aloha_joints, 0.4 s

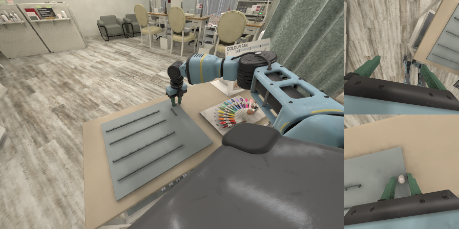R joints 122 48 -107 72 95 -76 30, 600 -388 22, -2 -1 -100, -11 -99 1, 32. L joints 146 59 -85 114 -67 108 -120, 423 287 301, 0 0 -100, 0 -100 0, 110. Torso joints 346. Base. Head -37 47. Camera 198 -48 486, 54 -41 -73, -61 -79 0
[2.546, 1.030, -1.479, 1.993, -1.166, 1.887, -2.101, 1.00, 2.125, 0.830, -1.865, 1.259, 1.664, -1.321, 0.528, 0.29, 0.346, 0.000, 0.000, 0.000, -0.652, 0.820]

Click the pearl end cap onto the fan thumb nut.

[2.546, 1.030, -1.479, 1.993, -1.166, 1.887, -2.101, 1.00, 2.125, 0.830, -1.865, 1.259, 1.664, -1.321, 0.528, 0.00, 0.346, 0.000, 0.000, 0.000, -0.651, 0.820]
